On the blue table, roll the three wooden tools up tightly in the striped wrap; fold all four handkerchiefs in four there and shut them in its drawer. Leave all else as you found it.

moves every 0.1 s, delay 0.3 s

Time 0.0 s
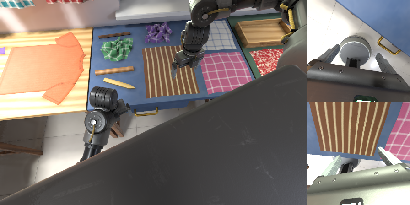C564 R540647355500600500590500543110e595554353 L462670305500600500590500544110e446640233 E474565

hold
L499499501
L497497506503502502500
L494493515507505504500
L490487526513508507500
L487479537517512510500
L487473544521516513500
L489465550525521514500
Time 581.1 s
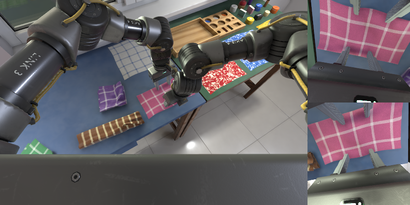C561 R525655330489597520588501548060e588566327 L516656353511599493412506452052e463555328 E500562

L512501509504500497496
L514501509504500498500
L515501509504500498496
L515500509504500498500e509509497
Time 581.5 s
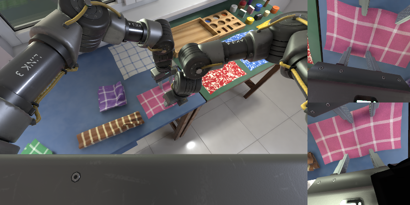C561 R525655330489597520588501548060e588566327 L519657355514599500413513452044e464556327 E500562

L514500509503500498496e508510496
L513500508503499498500
L514500509503499498496
L515500510503500498500
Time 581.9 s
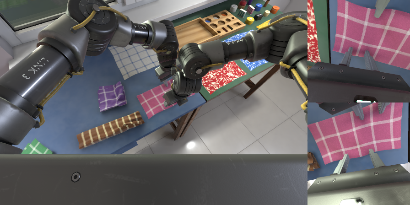C561 R525655330489597520588501548060e588566327 L525657359517598505413518453036e467558326 E500562

L515500509503500498496
L514500508503500498500
L512499508503500498496
L510499507
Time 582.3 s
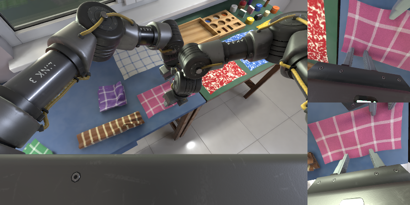C561 R525655330489597520588501548060e588566327 L531658362520598509414522453028e472561324 E500562

L508500506502499499496e507508495
L505501506
L500501508501500500496
L497500509
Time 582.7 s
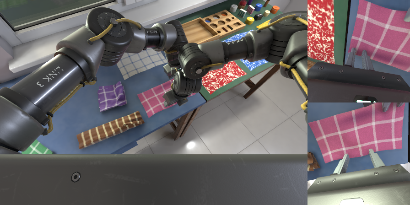C561 R525655330489597520588501548060e588566327 L536657366522597512415525454020e477563322 E500562

L497500508500500500497
L499500505
hold
hold
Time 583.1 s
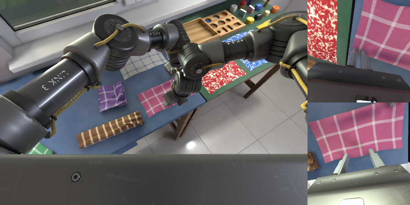C561 R525655330489597520588501548060e588566327 L536658369522597513415526454012e479565320 E500562

L499500500
hold
hold
L500495499500500500505
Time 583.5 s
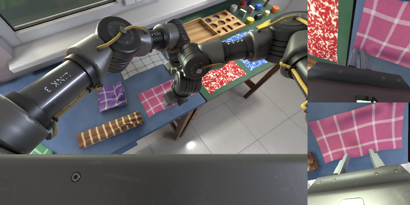C561 R525655330489597520588501548060e588566327 L536658370522597513415526454009e480566320 E500562

L499490499
L498487499499500501500
L496488498499500502510
L493490494497501502500
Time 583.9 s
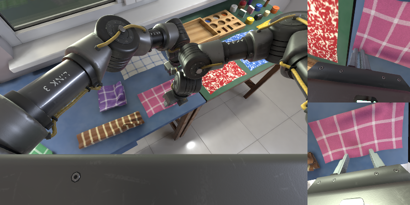C561 R525655330489597520588501548060e588566327 L536657370522597513415526454009e480565320 E500562

L488493491496501502509
L482496486494501503500
L477498482492502504510
L476498481492502504500
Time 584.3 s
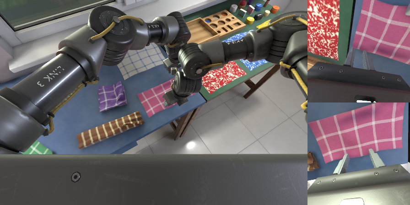C561 R525655330489597520588501548060e588566327 L534652368520597510414523454030e478561322 E500562

L477498483492502504504
L480500485493501504500
L483502487494500503504
L485503488494500503500
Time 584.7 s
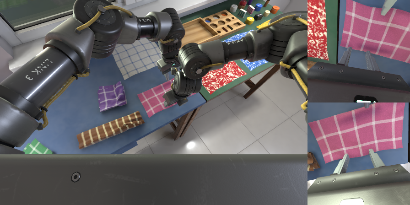C561 R525655330489597520588501548060e588566327 L525651362516599501412514454047e471558325 E500562

L486504489495500503505
L486505490495500503500
L488505491496500502504
L490504493496501501500
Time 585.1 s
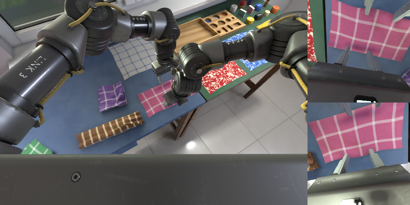C561 R525655330489597520588501548060e588566327 L519652357511599493412506454056e467557326 E500562

L492503495497501501500
L495502497
hold
hold
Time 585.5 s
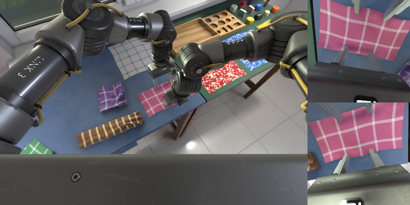C561 R525655330489597520588501548060e588566327 L514654354509599487411502454060e465558327 E500562

hold
R500502501 L501503499
R500505502500501500500 L501506499
R501507502 L501508498
R501506502500501500500 L501508499
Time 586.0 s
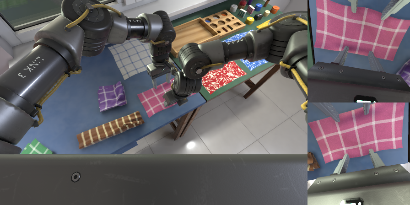C561 R525655330489597520588501548060e588566327 L513654353508599486411501454060e465558327 E500562

R501506501 L501508499
R500506500 L501507499
R500506500 L500506500
R500505500 L500505500
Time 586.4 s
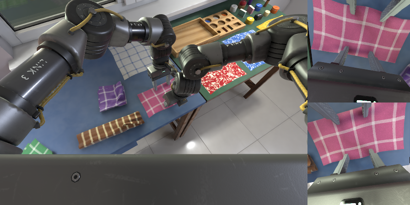C561 R525657331489597520588501547060e588568327 L514657353508599486411501454060e465560326 E500562

R500505500499501500495 L500505500500500500496
hold
R500505500499500500500
hold
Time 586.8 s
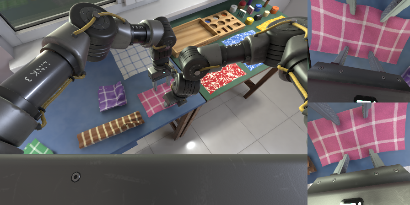C561 R525659331489597520588500547060e589569327 L514659353508599486411501454060e467562326 E500562

R500505500500500500496 L500505500500500499495
hold
hold
hold
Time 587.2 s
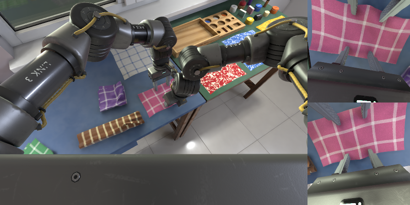C561 R525659331489597520589501546052e589569327 L514659353507599486411500454052e467562326 E500562

R501505501499500500496 L501505500500500499496
hold
hold
hold
R501505500500500500495 L501505501499500499496
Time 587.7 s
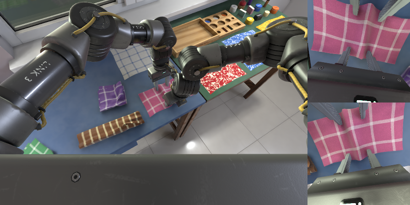C561 R525658331489597520589501546048e588569327 L514659353507599487411500454048e467562326 E500562

hold
hold
hold
R501505500499500500496 L500504501500500499496
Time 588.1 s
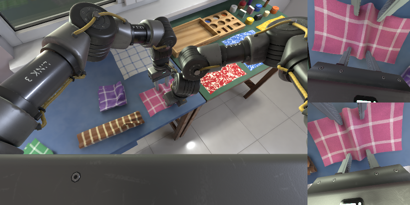C561 R525658331489597520589501546043e589569327 L514659353508599486411500454044e467562326 E500562

hold
hold
hold
R501505501500500500496 L500504501500500500495
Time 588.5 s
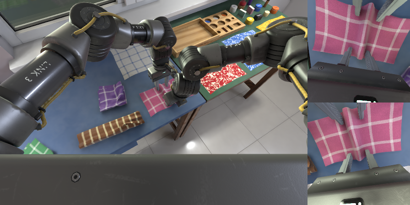C561 R525658331489597520589501546040e589569327 L514659353508599486411501454040e467562326 E500562

hold
hold
R501505500499500500500
R500505500499500500495 L500504501500500499496
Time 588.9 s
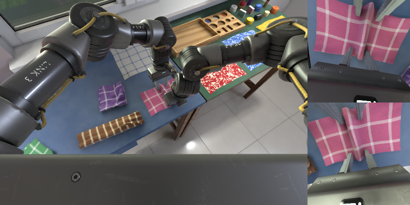C561 R525658331489597520589501546036e589569327 L514659353508599486411500454036e467562326 E500562

hold
hold
hold
R501505501499500500496 L500504500500500500496
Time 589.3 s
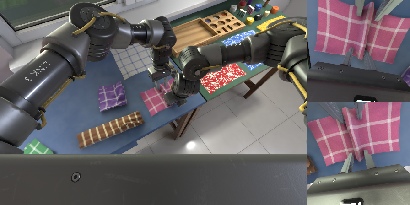C561 R525658331489597520589501546031e589569327 L514659353508599486411501454032e467562326 E500562

hold
hold
R501504500500500500500
R501504500500500500495 L501504501500500499495
hold
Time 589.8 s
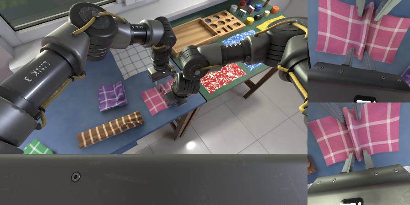C561 R525658331489597519589501546028e589569327 L514659353508599487411500454028e467562326 E500562

hold
L500504500
R500504501500500500496 L500504500500500500496
hold
hold
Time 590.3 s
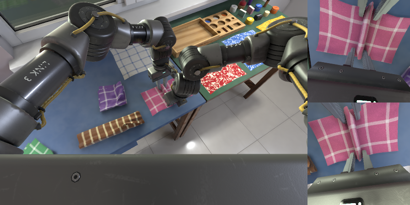C561 R525658331489597520589501546023e589569327 L514659353508599487411501454024e466562326 E500562

hold
R501504500499500500496 L500504501500500499495
hold
hold
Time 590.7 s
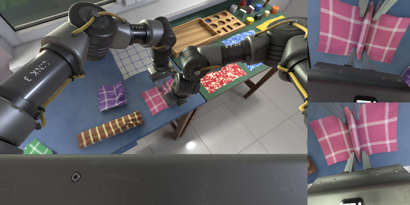C561 R525658331489597520589501546019e589569327 L514659353508599487411501454020e466562326 E500562

hold
R501504501500500500496 L500504500499500500496
hold
hold
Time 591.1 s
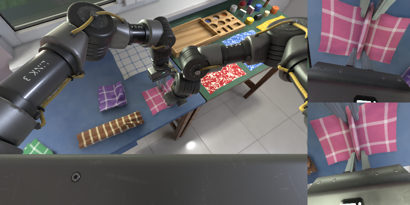C561 R525658331489597520589501546016e589569327 L514659353509599487411501454016e466562327 E500562

hold
R501504500499500500494 L499504500500500501494
R501504500499500500494 L499504500500500501494
L499504500500500501495
L499504500500500500495
